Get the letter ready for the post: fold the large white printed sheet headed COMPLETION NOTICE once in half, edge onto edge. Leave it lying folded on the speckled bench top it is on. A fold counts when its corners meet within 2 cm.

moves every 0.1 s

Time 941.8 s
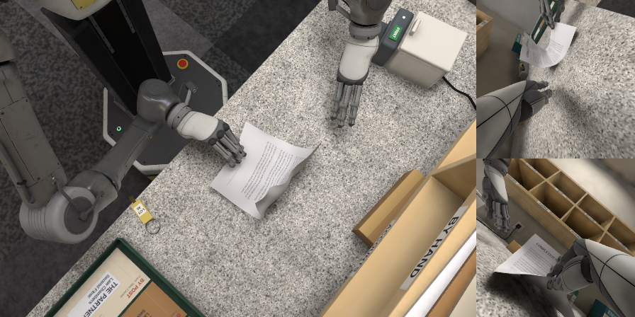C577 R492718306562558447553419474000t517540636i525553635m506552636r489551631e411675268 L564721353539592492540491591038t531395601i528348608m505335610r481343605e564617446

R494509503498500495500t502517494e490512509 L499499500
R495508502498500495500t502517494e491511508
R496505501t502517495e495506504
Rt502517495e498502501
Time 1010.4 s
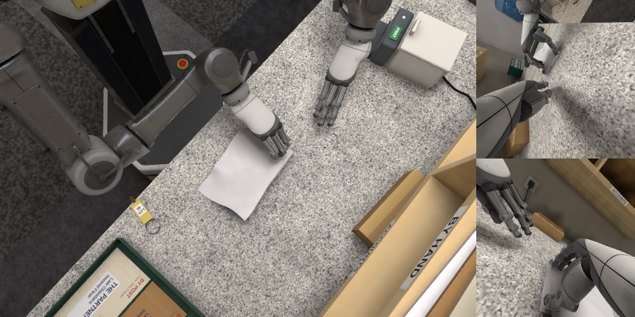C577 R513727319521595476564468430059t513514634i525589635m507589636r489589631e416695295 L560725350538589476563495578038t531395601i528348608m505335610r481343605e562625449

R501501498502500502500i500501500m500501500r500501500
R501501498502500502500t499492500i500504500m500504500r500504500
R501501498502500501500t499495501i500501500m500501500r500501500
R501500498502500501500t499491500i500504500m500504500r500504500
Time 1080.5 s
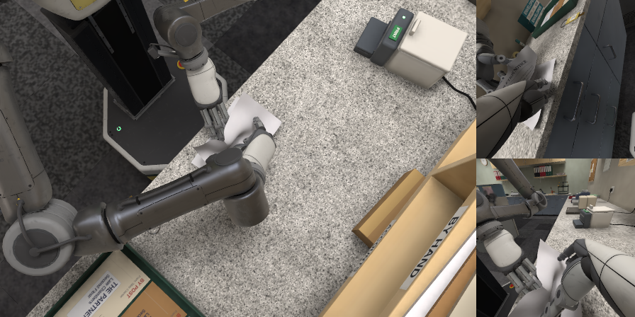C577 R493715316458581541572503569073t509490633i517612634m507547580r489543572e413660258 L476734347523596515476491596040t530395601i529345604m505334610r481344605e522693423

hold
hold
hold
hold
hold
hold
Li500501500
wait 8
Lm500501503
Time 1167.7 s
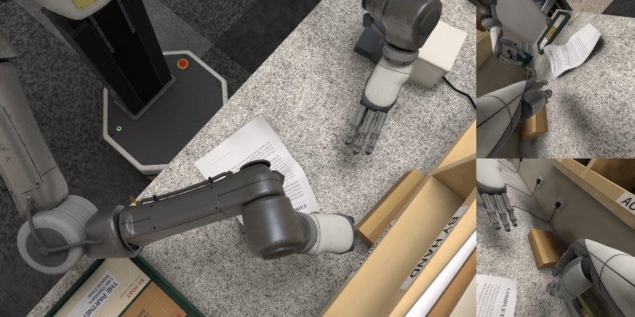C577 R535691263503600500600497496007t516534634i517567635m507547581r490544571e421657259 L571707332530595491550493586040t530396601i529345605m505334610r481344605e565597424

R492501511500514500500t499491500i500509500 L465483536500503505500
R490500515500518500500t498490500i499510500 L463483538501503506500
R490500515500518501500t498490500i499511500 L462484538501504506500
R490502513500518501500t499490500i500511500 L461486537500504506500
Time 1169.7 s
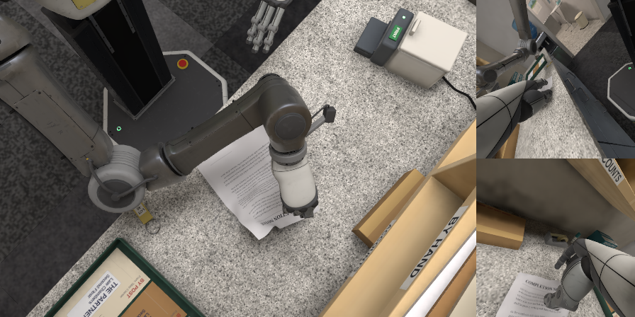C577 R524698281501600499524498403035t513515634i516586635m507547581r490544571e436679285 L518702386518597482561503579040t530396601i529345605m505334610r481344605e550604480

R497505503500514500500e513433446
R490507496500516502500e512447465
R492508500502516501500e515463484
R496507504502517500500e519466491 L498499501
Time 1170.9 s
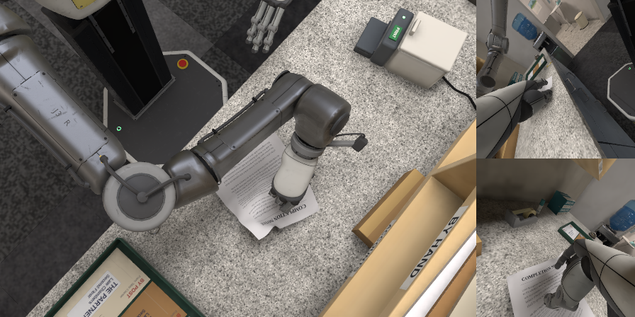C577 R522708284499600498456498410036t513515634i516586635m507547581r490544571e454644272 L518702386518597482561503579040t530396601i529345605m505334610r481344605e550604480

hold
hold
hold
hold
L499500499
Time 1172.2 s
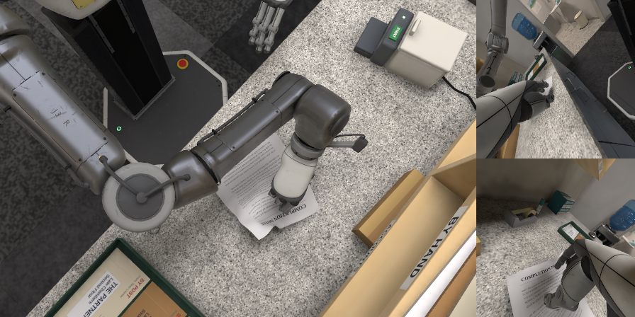C577 R521708284499600498456498410036t513515634i516586635m507547581r490544571e454644272 L518702386519596482561503579039t526412616i525354614m504359628r482355615e550604479

Lt483595518i491528518m502595456r507602471
Lr506568443
hold
Lt498515496i500508503m501502492r501502483
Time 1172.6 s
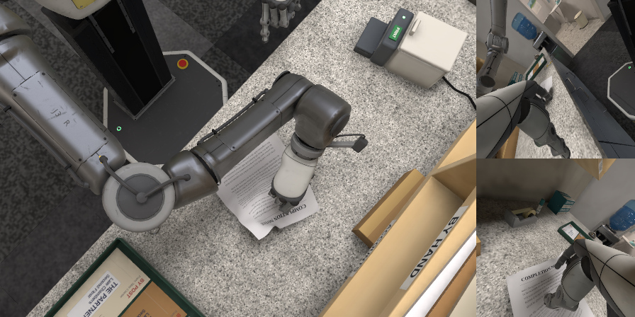C577 R521708284499600498456498410036t513515634i516586635m507547581r490544571e454644272 L518702386519596482561503579070t510504635i516381632m506453585r489456575e550604479

Lm500500495
hold
Lt500501500
hold
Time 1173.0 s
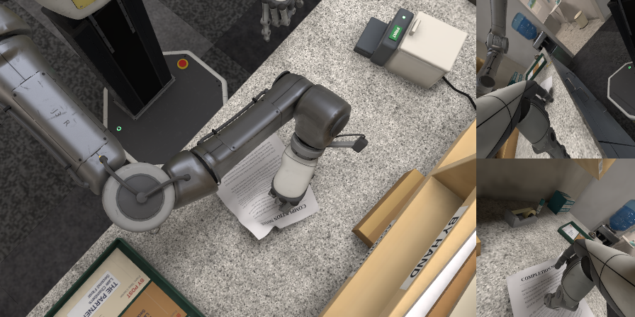C577 R521708284499600498456498410036t513515634i516586635m507547581r490544571e454644272 L518702386519597482561503579074t509510633i517388634m506453580r489457572e550604479

hold
R499505500e503497501
R499513500e505495502
R498518500e506498504
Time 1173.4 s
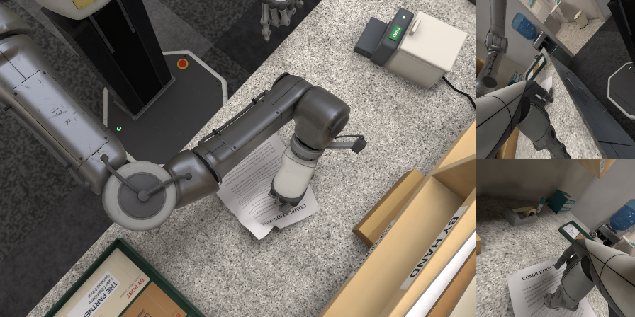C577 R522711284499600498456498410036t513515634i516586635m507547581r490544571e455643272 L518702386519596482561503579073t509510633i517388634m506453580r489457572e550604479

R498519500
R498517501
R498515500
R499514500
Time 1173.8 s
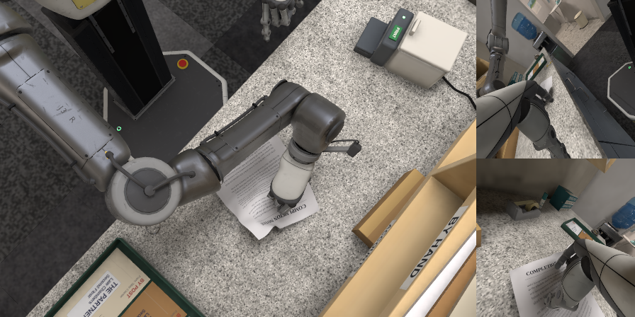C577 R521719284499600498456498410036t513515634i516586635m507547581r490544571e455646274 L518702386519596482561503579073t509510633i517388634m506453580r489457572e550604479

R499512500
R498510500
R498509500
R499508500
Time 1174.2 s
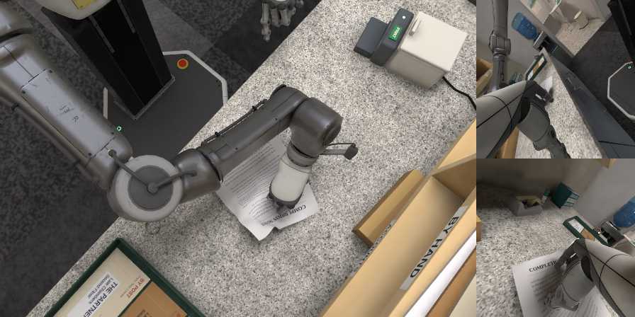C577 R521724284499600498456498410036t513515634i516586635m507547581r490544571e455648276 L518702386519596482561503579073t509510633i517388634m506453580r489457572e550604479

R499508500
R498508500
R498507500
R499506500
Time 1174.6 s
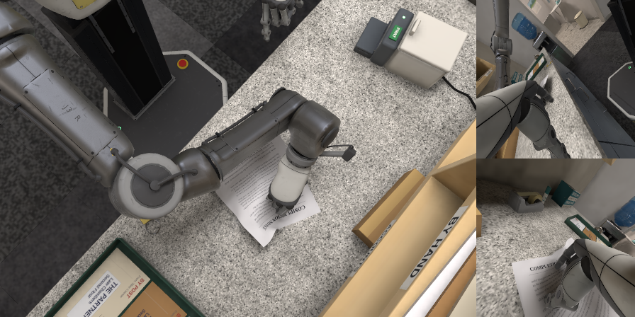C577 R521727284499600498456498410036t513515634i516586635m507547581r490544571e455650277 L518702386519597482561503579073t509510633i517388634m506453580r489457572e550604479

R499505500
R498505500
R498504500
R498503500
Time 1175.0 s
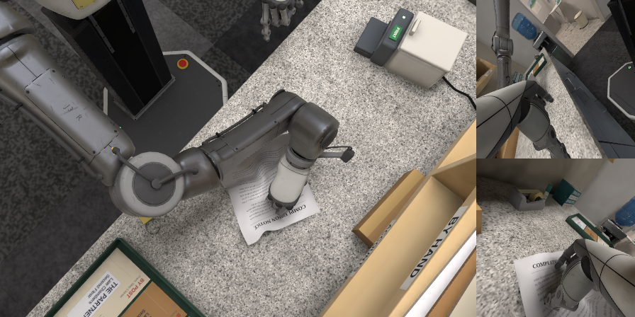C577 R521730284499600498456498410036t513515634i516586635m507547581r490544571e455652278 L518702386519596482561503579073t509510633i517388634m506453580r489457572e550604479

hold
R499501500
hold
hold
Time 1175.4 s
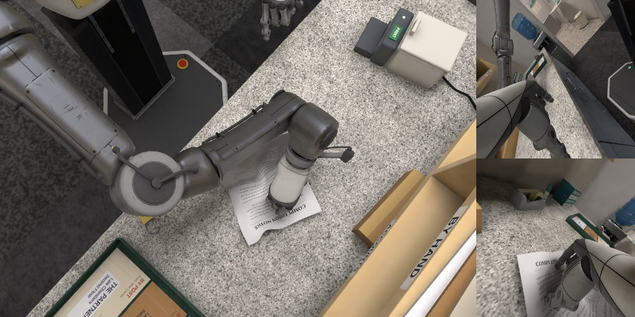C577 R522730284499600498456498410036t513515634i516587635m507547581r490544571e455652278 L518702386519596482561503579073t509510633i517388634m506453580r489457572e550604479

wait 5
Rt500499500
hold
hold
hold
Ri501500500
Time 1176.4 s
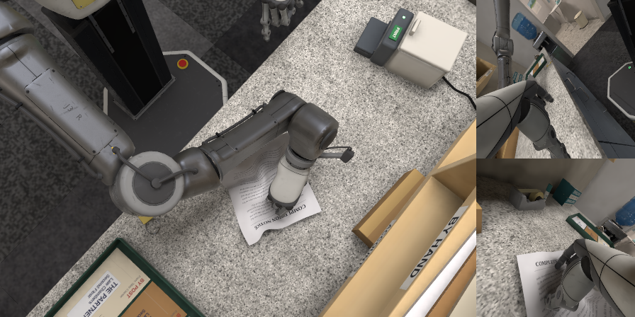C577 R522730284499600498456498410036t513515634i516587635m507547581r490544571e455652278 L518702386519596482561503579073t509510633i517388634m506453580r489457572e550604479

hold
hold
hold
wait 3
R502500506500493500500i499500500e504495501
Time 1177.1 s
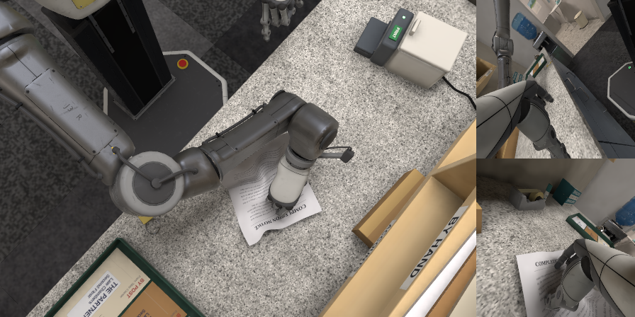C577 R522730284499600498456498410036t513515634i517587635m507547581r490544571e455652278 L518702386519596482561503579073t509510633i517388634m506453580r489457572e550604479

R506500511500485500500
R507500514500481500500
R506500515500481500500
R505500515500482500500
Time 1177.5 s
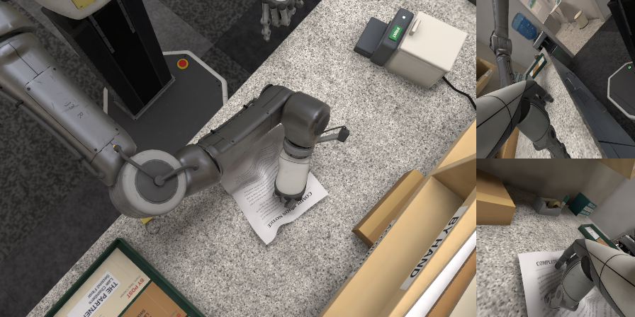C577 R525730290499600498481498402036t513515634i516587635m507547581r490544571e456650277 L518702386519596482561503579073t509510633i517388634m506453580r489457572e550604479

R505500516500482500500
R504500516500481500500t500499501e503494499
R503500516500481500500e502493498
R502501516500482500500e501494498
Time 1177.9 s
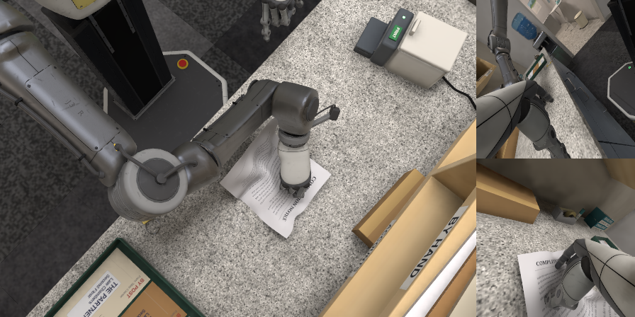C577 R527730296500600498508498400035t513516635i516587635m507547581r490544571e457647277 L518702386519596482561503579073t509510633i517388634m506453580r489457572e550604479

R501501517501482499500e500496498
R499501517501481500500i501499500e499496497
R498501516500481500500t500497499e499496497
R498501516500481500500e500495497
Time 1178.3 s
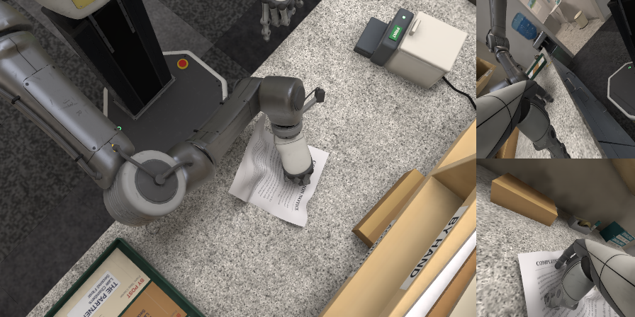C577 R527730303500600498534498406035t513516634i517587635m507547581r490544571e456645275 L518702386519597482561503579073t509510633i517388634m506453580r489457572e550604479

R497501517500482499500e500495497
R496500517500482499500t500497500
R495500516500481500500
R495500515500481500500
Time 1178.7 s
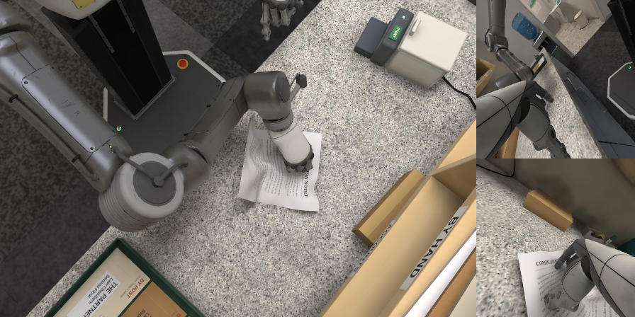C577 R527730309501600498555498416036t513515634i517586635m507547581r490544571e456642273 L518702386519596482561503579073t509510633i517388634m506453580r489457572e550604479

R494500515500482500500
R493500515501482500500t500498501e498494495
R491500515501481500500e497493494
R490500514500481500500i500501501e496493494
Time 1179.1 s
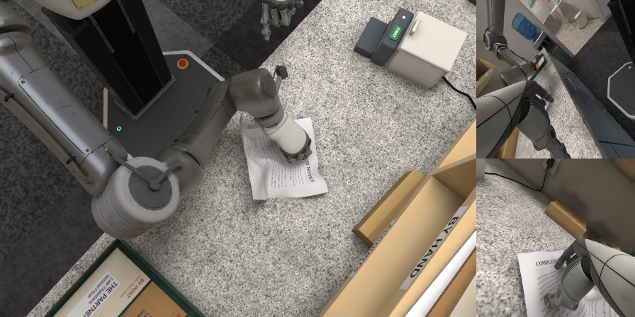C577 R524730316501600499577498436036t513515634i517586635m507547581r490544571e455640271 L518702386519596482561503579073t509510633i517388634m506453580r489457572e550604479

R490500514500482500500i499501500e496494494
R490501513501482500500i499501500e495495494
R489501512501481499500e494495493
R488501511500481499500i500501500
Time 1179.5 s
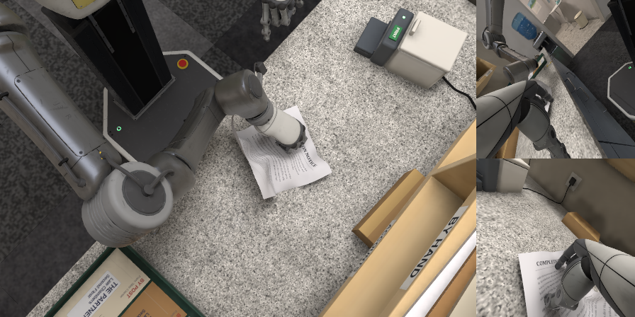C577 R520730321502600499591498459035t513515634i516586636m507547581r490544571e453637268 L518702386519596482561503579073t509510633i517388634m506453580r489457572e550604479

R487501511500482500500
R486501510501482500500
R486501509501481500500e493492492
R486501508500481500500t500497499
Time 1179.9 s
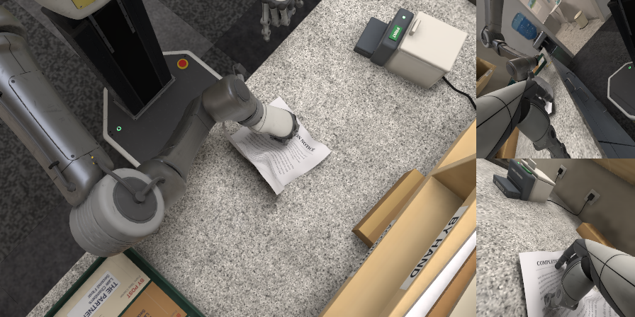C577 R515730325501600499599499485036t513515634i516587635m507547581r490544571e450634265 L518702386519596482561503579073t509510633i517388634m506453580r489457572e550604479

R487501507500483500500
R490500504501489500500i501501500
R495500501i501500500
Ri500499500
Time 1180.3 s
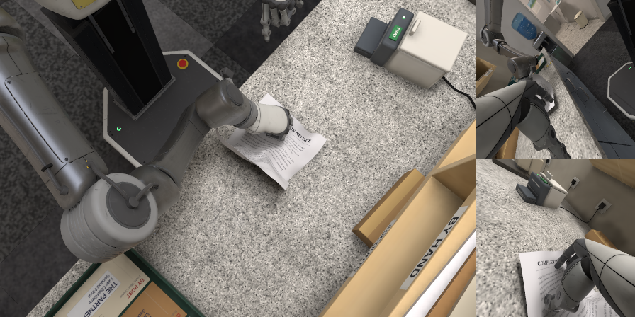C577 R512730327501600500600499498037t513514633i517587635m507547581r490544571e448632263 L518702386519597482561503579073t509510633i517388634m506453580r489457572e550604479

Rt500505500i500494499m500500499r500500499
Rt501510500i501490499m500500496r500500497
Rt501513500i501489499
Rt500509500i500494500m500500497r500500497
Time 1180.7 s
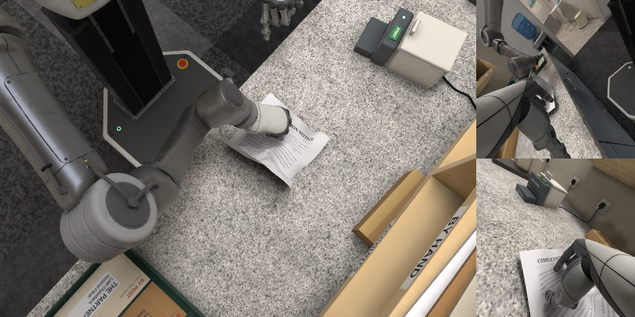C577 R512730327501600500600499498026t514521634i517578635m507547577r490544569e448632263 L518702386519596482561503579073t509510633i517388634m506453580r489457572e550604479

Rt500504500m500500497r500500497
Rt500502500i500499500m500500497r500500497
Rt500502500i500499500m500500497r500501497
Rm500500499r499501499
Rm500500501r500500501
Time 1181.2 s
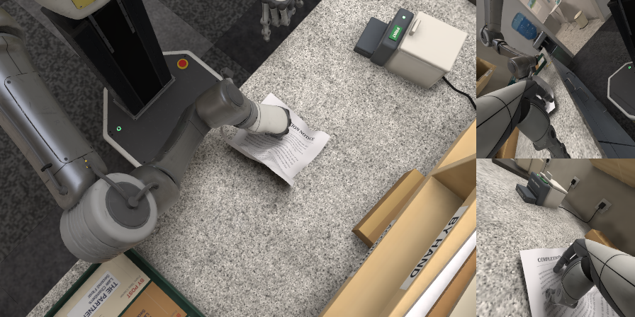C577 R512730327501600500600499498022t514523634i517575635m507547574r489544566e448632263 L518702386519596482561503579073t509510633i517388634m506453580r489457572e550604479

Rt500501500m500500502r500500502
Rm500500503r500500502
R499500500500500498500i500501500r500500502
R497498500500500493500t500498500i500503501m500500502r500499502
R495497499500501488500t500499500m500500502r500499503
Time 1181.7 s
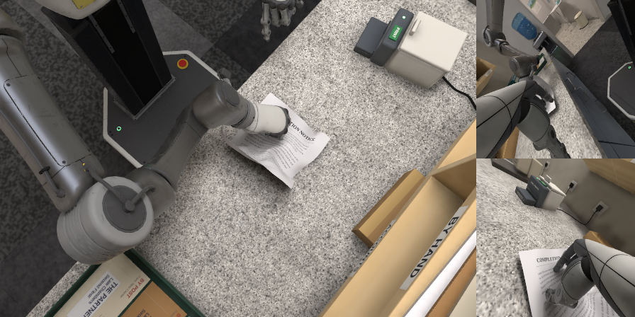C577 R512730327507600500600493498023t514523634i517577635m507547577r489544568e446634262 L518702386519597482561503579073t509510633i517388634m506453580r489457572e550604479

R495496499500502487500t499495500i499507500m500500504r500500503e480522494
R496497499500503489500t500498500i500502500
R497498499500504492500t499496500i499504500
R498498499500505495500i500501500r500500501
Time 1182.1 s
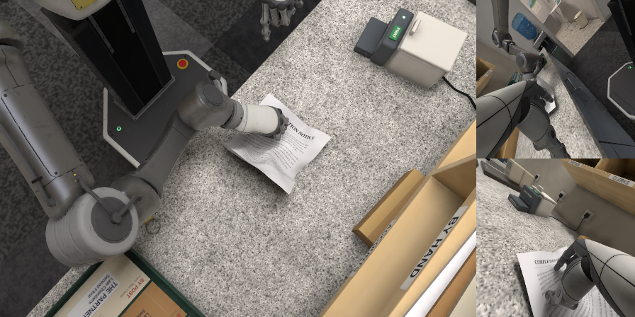C577 R512729326520598499598480493028t514520634i516582636m507547580r489544571e439642260 L518702386519596482561503579073t509510633i517388634m506453580r489457572e550604479

R500498498500507497500t499494500i500505500
R501498498500509498500t499496500i500501500
R501499498500510499500t499494500i500503500
R500499497500510499500t500498500i500501500e504507506
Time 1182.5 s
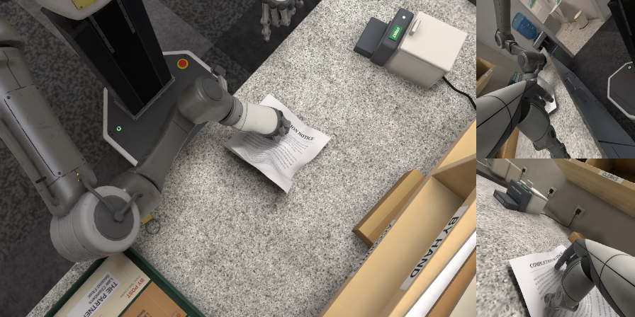C577 R512728325522597497596478480035t513515634i516585636m507547580r489544571e439646262 L518702386519597482561503579073t509510633i517388634m506453580r489457572e550604479

R501499496500510499500t499495500i500505500
R502499496500510500500t500498500i500502500
R502499497500510501500t499496500i500504500
R501499497500509501500i500502500
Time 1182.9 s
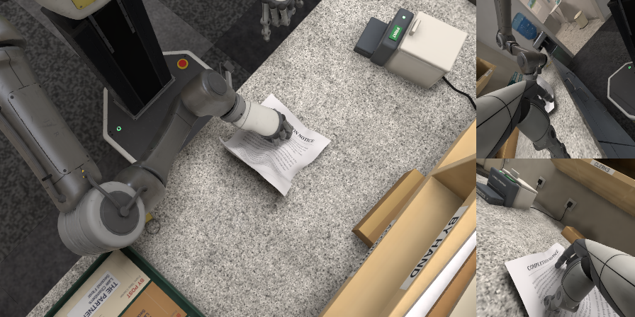C577 R514728324521598494592479467041t512511634i516589636m507547580r489544571e440649264 L518702386519596482561503579073t509510633i517388634m506453580r489457572e550604479

R501499496500509501500t499496500i500505500
R500500496500509501500t500498500i500502500e505504505
R500500496500509501500t499496500i500505500e506503506
R501499495500509501500i500503500
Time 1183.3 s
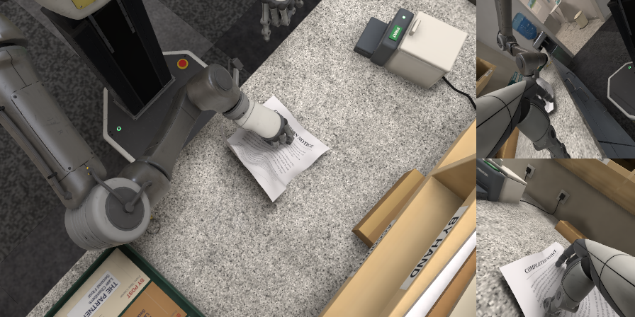C577 R514728322518598492587481455047t512508634i516594636m507547580r489544571e442650266 L518702386519596482561503579073t509510633i517388634m506453580r489457572e550604479

R501500495500510502500t499493500i500506500
R501500495501509502500t499496500i500503500
R501500496501508502500t499494500i500505500
R500500496501507501500i500503500
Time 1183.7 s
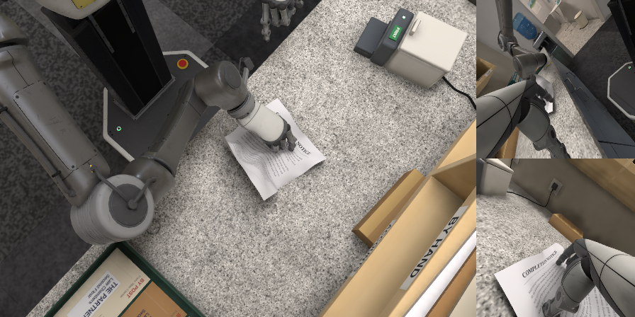C577 R515728320514599492581484444056t511502634i516600636m507547580r489544571e442652268 L518702386519597482561503579073t509510633i517388634m506453580r489457572e550604479

R499500497501506501500t499495500i500505500
R500500497501504502500
R500501498501503502500t499494500i500505500
R500501498501502502500t499495499e504496500
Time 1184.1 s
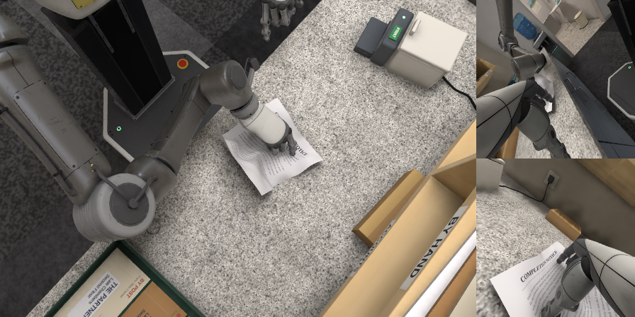C577 R515729319511599493578487439065t510496634i516606636m507547580r489544571e443653268 L518702386519596482561503579073t509510633i517388634m506453580r489457572e550604479

R500501498503502504500t499493499i500505500
R500502498504501505500t499492498i500504499
R500503498504501505500
R499503498503501505500t500499499
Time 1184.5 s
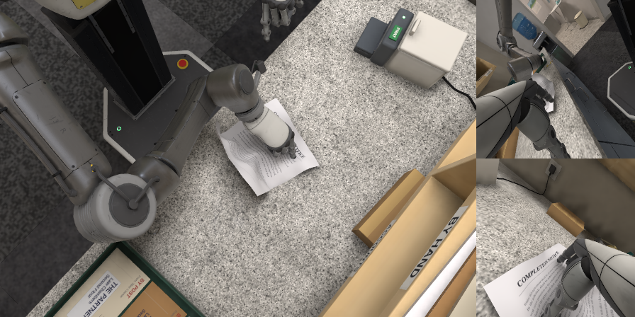C577 R515730318503600498578496437073t508488632i516608636m507547580r489544571e444652268 L518702386519596482561503579073t509510633i517388634m506453580r489457572e550604479

R499502499502500504500t500502501i500503499
Ri501503499
Rt500503501i501503499
Rt500503501i501503499
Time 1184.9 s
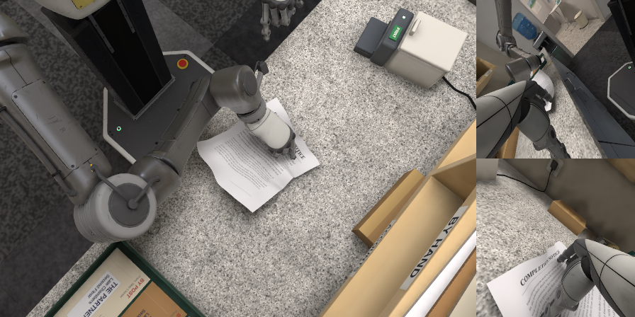C577 R515730318501600499578498437072t509490633i516609635m507547580r489544571e444651268 L518702386519596482561503579073t509510633i517388634m506453580r489457572e550604479

hold
Ri501504499 L498499500
hold
Ri500504499
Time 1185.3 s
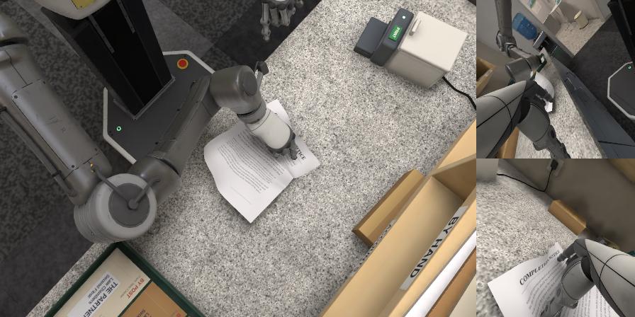C577 R515730318501600499578499437071t509492634i517611635m507547580r489544571e444651268 L518702386519596482561503579073t509510633i517388634m506453580r489457572e550604479

hold
hold
hold
Rt500499500
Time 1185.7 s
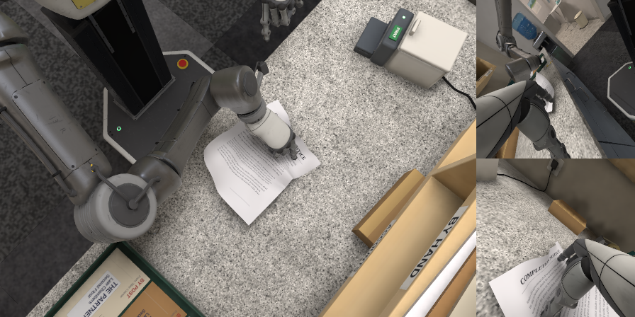C577 R515730318501600499578499437071t509492634i516611635m507547580r489544571e444651268 L518702386519596482561503579073t509510633i517388634m506453580r489457572e550604479

Ri500501500
hold
Ri500499500
Rt500507501i500491502m500500498r500500499
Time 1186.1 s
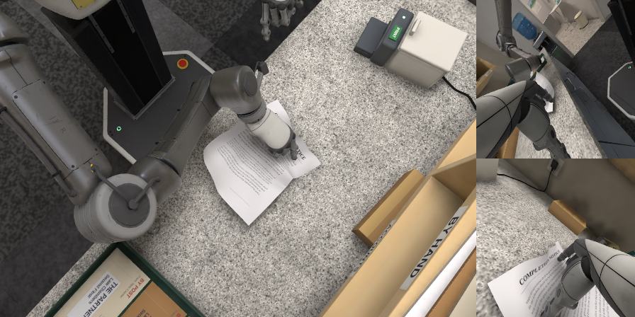C577 R515730318501600499578499437071t509492634i516611634m507547580r489544571e444651268 L518702386519596482561503579073t509510633i517388634m506453580r489457572e550604479

Rt500511502i500487503m500500496r500500497
Rt500509502i500490503
Rt500504501i500496501m500500497r500500497
Rt499501500i500499500m500500497r500500497
